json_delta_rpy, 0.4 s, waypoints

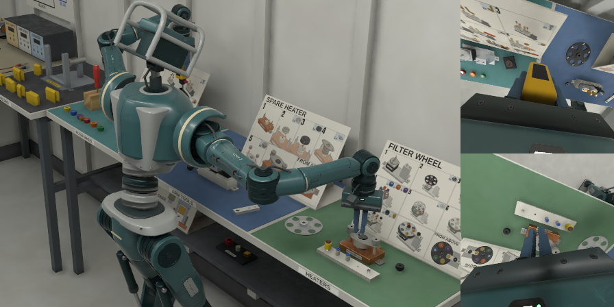R 281 -643 138, 1 0 -100, -54 84 0, 8. L 455 440 318, 1 -1 -100, 1 -100 1, 42. Base. Camera -1164 -1773 1193, 59 69 -42, 77 -64 1

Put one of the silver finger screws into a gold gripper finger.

{"right": {"position": {"x": 4.4, "y": 65.4, "z": 15.9}, "rotation": {"roll": -0.2, "pitch": -0.1, "yaw": 22.1}, "grip": 0.00}, "left": {"position": {"x": -0.1, "y": -0.1, "z": 1.0}, "grip": 0.29}, "base": {"forward": 0.0, "left": 1.1, "turn_left": -0.1}}
